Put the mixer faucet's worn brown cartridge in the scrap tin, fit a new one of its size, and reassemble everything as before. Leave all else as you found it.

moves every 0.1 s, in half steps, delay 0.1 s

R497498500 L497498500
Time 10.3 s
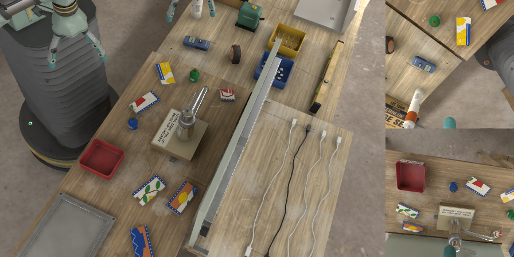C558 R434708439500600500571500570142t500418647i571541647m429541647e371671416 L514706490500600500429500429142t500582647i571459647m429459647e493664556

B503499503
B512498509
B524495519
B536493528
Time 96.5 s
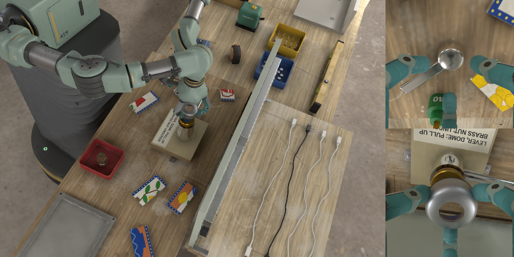C558 R519753423499600500570500572051t500468646i530518646m471518646e449699409 L512783473500600500400500490050t500533647i528483647m472483647e524701538

R496526499
hold
hold
hold
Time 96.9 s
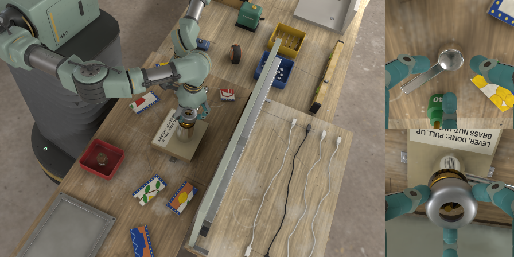C558 R519758423500600500570500572051t500468646i530518646m471518646e449703408 L512783472500600500400500490050t500533647i528483647m472483647e524701538

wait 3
L497498498
R492498497 L496498495
hold
R492498497
hold
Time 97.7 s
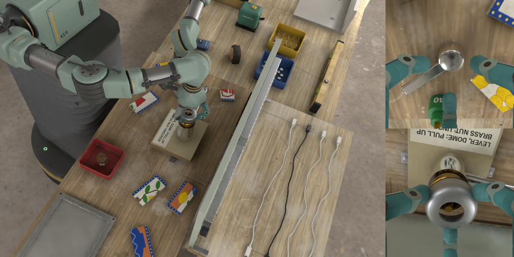C558 R518758422500600500570500572051t500468646i530518646m471518646e449703408 L512783472500600500400500490050t500533647i528483647m472483647e524701537

hold
R493506500 L496514499500498500500
R491516498t500530486i462477476m538478476 L494530501500496500500
R492526497t500531486i461477475m539477475 L494548501
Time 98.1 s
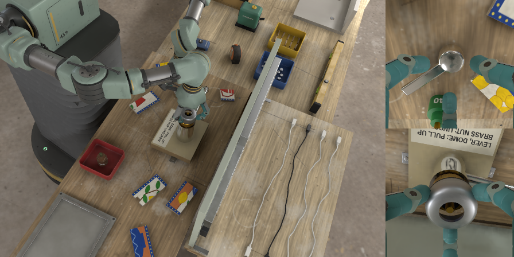C558 R518758422500600500570500572051t500468646i530518646m471518646e449703407 L512784472500600500400500490050t500533647i528483647m472483647e524701537

R494530498t500532485i460476474 L497550500500496500500t500496500i497502500m503502500
R496532499 L497544500t500495500i496503500m504503500
R494532501 L497532500498498499500t500495500i496503500m504503500
R494528501 L496518502t500495500i496503500m504503500
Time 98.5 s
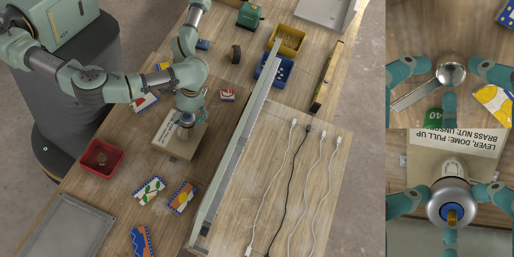C558 R518763422500600500570500572051t500468646i530518646m471518645e449706406 L512792472499600500401499488045t500530647i526485647m473485647e524707536

R494526501 Lt500495500i496502500m504502500
R496528499 Lt500495500i496502500m504502500
Rt500532484i461477476m539477476 L500500497t500498500i496502500m505502500
Lt500494498i492504497m508505497
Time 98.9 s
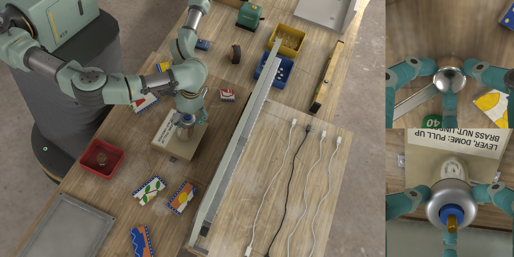C558 R518765422501600500570500572051t500469646i529518645m471518645e449707406 L511794472500600499401500488035t500525647i522487647m477487647e525709536

Lt500482491i477513487m523514487
Lt500471483i465520474m535521474
Lt500468481i463522470m538522470
Li464521472m537522471
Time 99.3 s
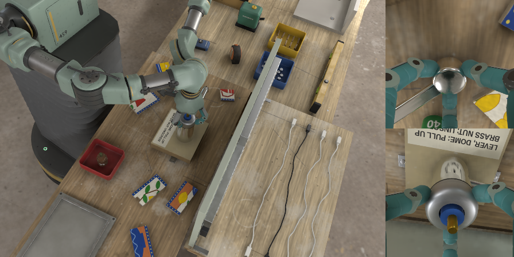C558 R518765422501600500570500572051t500469645i529518645m471518645e449708406 L511795472500600500401500488030t500523646i519489645m479488646e525709536

Lt500472484i467519476m535521474
Lt500478489i473514483m528518481
Lt500479489i474514484m527518482
hold
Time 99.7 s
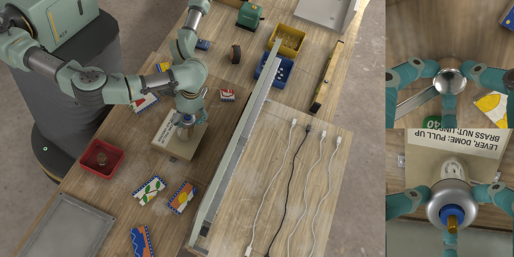C558 R518765422501600500570499572051t500469645i529518645m471518645e449708406 L511795472500600500401500488029t500522645i519490645m480487646e525709536

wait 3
L500498500
hold
hold
R494518501
R494510501t500525490i469481485m531482485
R494504501t500509497i489493497m512493497
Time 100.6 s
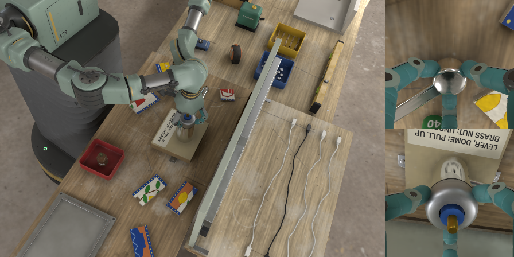C558 R518765422501600500570499572051t500469645i529518645m471518645e449708406 L511795472500600499401500488030t500523645i519490645m480488646e525709536

R494498501t500499500i500500501m500500501 Li474513484m527518482
Rt500498500i501501500m499501500
R494496501t500499500 L497496500
R494482501t500499500i501500500m500500499
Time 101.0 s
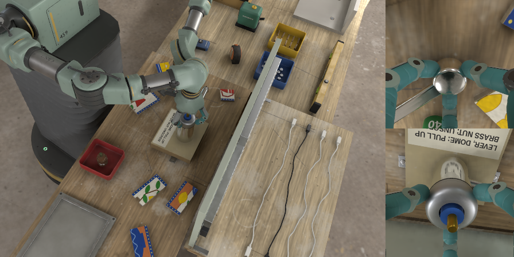C558 R518765422500600500570500572055t500467646i531519646m469519646e449707406 L512795472500600500401500488030t500523645i519489645m479488646e525709536

R496460499t500493500i505503500m495503500
R496428499t500481500i515508500m486508500
R494406498t500478501i519509501m481510501 L497494500
R480398490i514507501m486507501 L497480500
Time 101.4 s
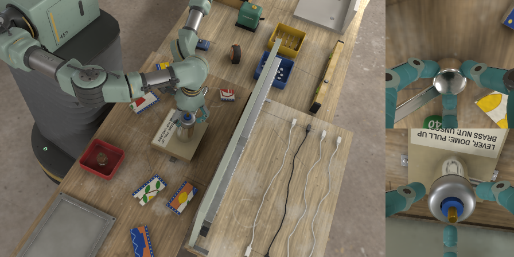C558 R518760422500600500570500572069t500458646i536523646m463522646e448704406 L512795472500600500401500488030t500523645i519489645m479488646e525709536

R461404476i507503500m493503500 L497460500500496500500
R432424455 L497430498500484500500
R410440436 L496404495500472500500
R396458426 L498384489500462500500t500475487i471516481m530521478
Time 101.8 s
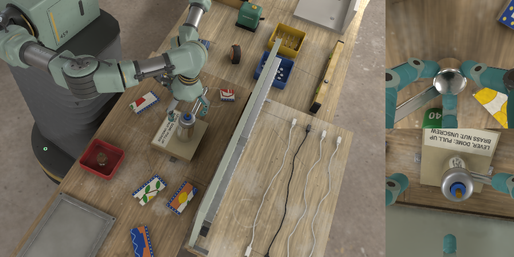C558 R513744419500600500570500572100t500443647i550529647m450529647e444693404 L512790472500600499401500485030t500523645i519489645m479488646e524706537

R390468424 L499374484500458500500t500472485i468518478m534522474
R388480423 L502372477500456500500t500470482i465519474m536524470
R388484423 L501376468500454500500
R390490424e399506431 L503382452502454501500
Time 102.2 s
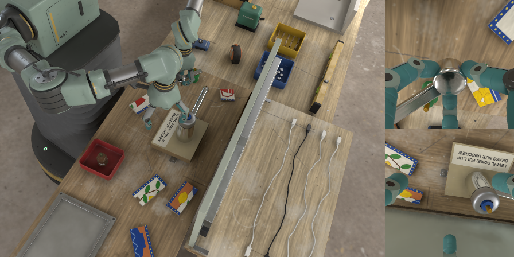C558 R496738406500600500570500572100t500443647i550529647m450529647e428689388 L512770470500600499407499463029t500522645i519489645m479488646e522695538

R391490425e401508439 L505392436502454501500
R403494433 L510410416503456500500
R418496442 L512430399501456498500
R440498461 L514456386500456497500
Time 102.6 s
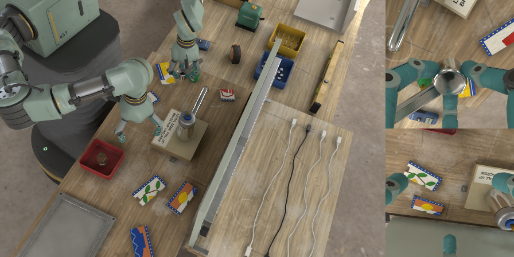C558 R478737393500600500570499572100t500442647i550529647m449529647e410690377 L513752460499600500420499440029t500522645i518489645m479488646e518685530

R460498473 L516478380498454499500
R478496489 L517496379498454499500
L518504381498456499500
L515506395498462499500
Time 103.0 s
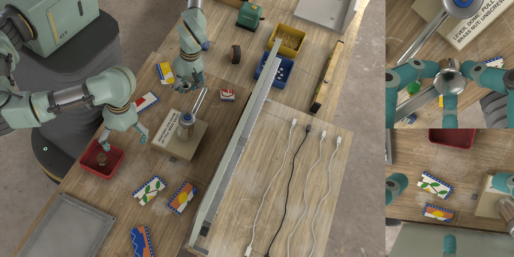C558 R469737387500600501570500572100t500442647i550529647m449529647e401690373 L516746440500600500439500421029t500522645i518489645m479488646e512684510

L511510414498468499500
L507514443498476499500
L504518471
L502512491498494499500
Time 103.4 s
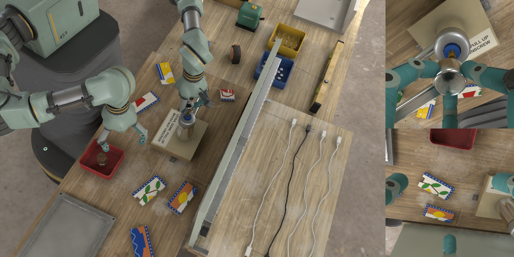C558 R469737387500600500570500572100t500442647i550529647m449529647e401690373 L518748423500600500456500410029t500522645i518489645m479488646e503689493

hold
hold
L498498503
R499498502
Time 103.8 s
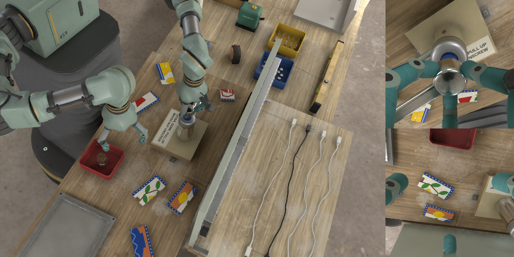C558 R469737387500600500570500572100t500442647i550529647m449529647e401690374 L519750422500600500459500409029t500522645i518489645m479488646e502690491

hold
hold
R501498506 L500498507
R502498507 L498498509
hold
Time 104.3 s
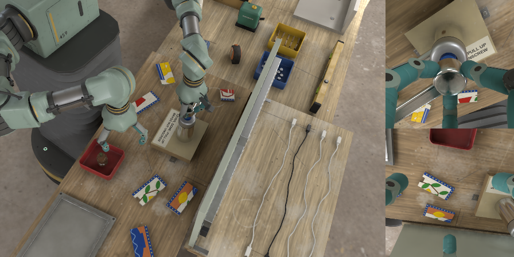C558 R469737387500600500570500572100t500442647i550529647m449529647e401690373 L519750422500600500458500409029t500522645i518489645m479488646e502690491

hold
hold
L499508504t499470482i466519475m537524469
L499520504500502500500
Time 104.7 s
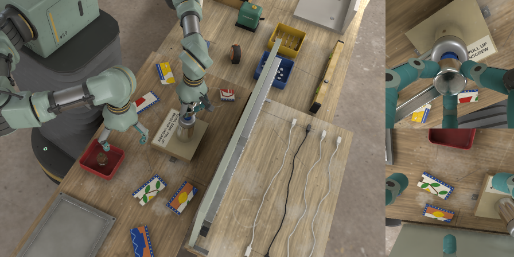C558 R470737387500600500570500572100t500442647i550529647m449529647e402690374 L519751422500600500458500409029t500522645i518489645m479488646e503690492

L499530504
L499532504
L499532504
L499534504
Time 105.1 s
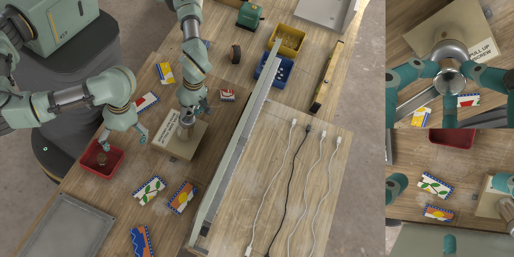C558 R470737387500600500570500572100t500442647i550529647m449529647e402690374 L519756422500600500458500409029t500522645i519489645m479488646e504693492

L499532504
L499536504
L499536504i465520473m537521472
hold
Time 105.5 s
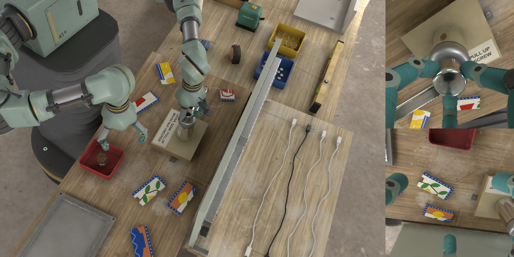C558 R469737388500600500570500572100t500442647i550529647m449529647e402690374 L518757422501600498458499409028t500522645i519490645m480488645e504694492

hold
hold
hold
L499524504
L499516504t500477489i472516482m529517482
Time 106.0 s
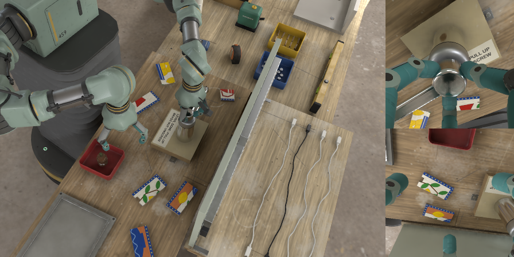C558 R469737387500600500570500572100t500442647i550529647m449529647e402690374 L519757422500600498458499409028t500522644i519490644m479488645e504695492

L499508504t500492497i489506496m511507496
L499500504t500501500i500500501m500500501
L498500506t500502500i501500500m499500500
L498496506t500503500i502499500m499499500
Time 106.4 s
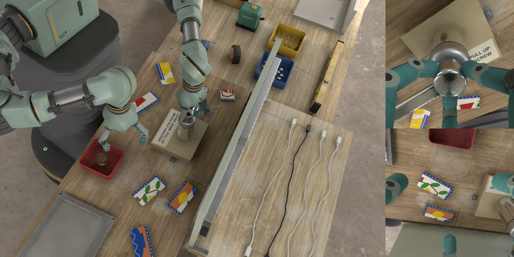C558 R470737387500600500570500572100t500442647i550529647m449529647e402690374 L519757422500600499458499409032t500524645i520489646m477487646e504694491

L498480506t500503499i503498499m498498499
L498456506t500504500i505497500m497498500
L498428506t500513502i513492501m489494501
L499410512t500521502i519489501m483490501
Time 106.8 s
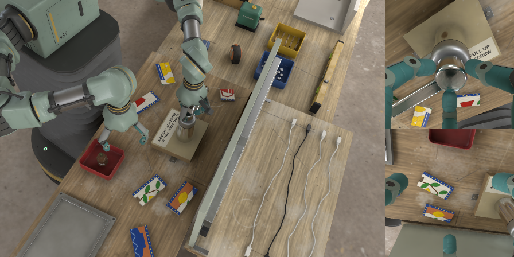C558 R470737387500600500570500572100t500442647i550529647m449529647e402690374 L519754422500600500458500409040t500528645i524487645m475485645e504693492

L507410538t500527501i523486501m478487501
L515422571i518489500m483490500
L525444605t500511500
L528460627i505497500
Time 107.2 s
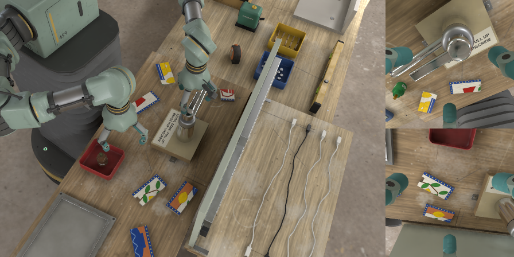C558 R469737387500600501570500572100t500442647i550529647m449529647e402690374 L520740428500600500458500409094t500556646i547473646m453473647e503684496

L533472638m498499500
L533480641
L533486638
L532490635
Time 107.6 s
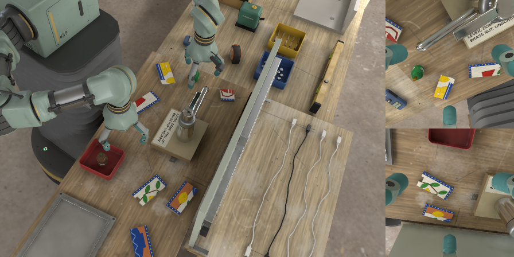C558 R470737387500600500570500572100t500442647i550529647m449529647e402690374 L526735451500600499458499409100t500558647i550471647m450471647e512678518

L529494623
L523496607
L516498579
L510498554
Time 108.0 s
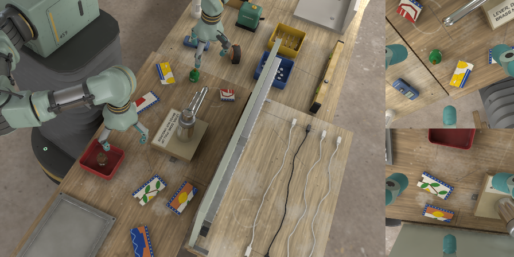C558 R470737387500600500570500572100t500442647i550529647m449529647e402690374 L531734471500600499458499409100t500558647i550471647m450471647e516677539

L506498529
hold
hold
hold
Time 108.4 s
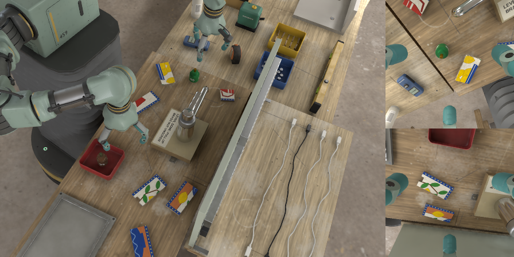C558 R470737387500600500570500572100t500442647i550529647m449529647e402690374 L532735476500600499458499409100t500558647i550471647m450471647e516677545

hold
hold
L497496500
L496496499
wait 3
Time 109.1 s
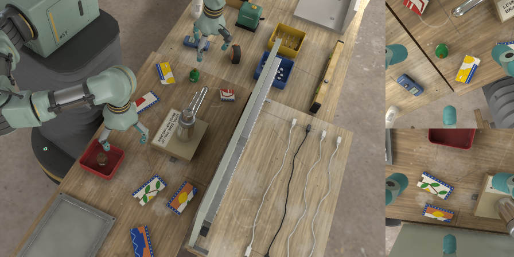C558 R470737387500600500570500572100t500442647i550529647m449529647e402690374 L532734476500600500458500409100t500558647i550471647m450471647e516677545

hold
hold
hold
hold
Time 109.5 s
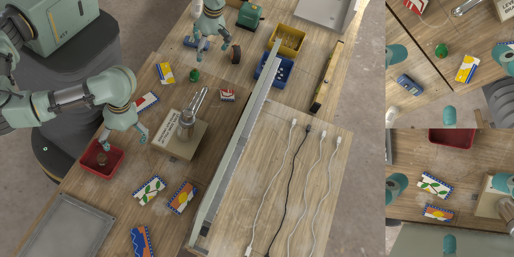C558 R470737387500600500570500572100t500442647i550529647m449529647e402690374 L532734476500600500458500409100t500558647i550471647m450471647e516677545

hold
L499498502
hold
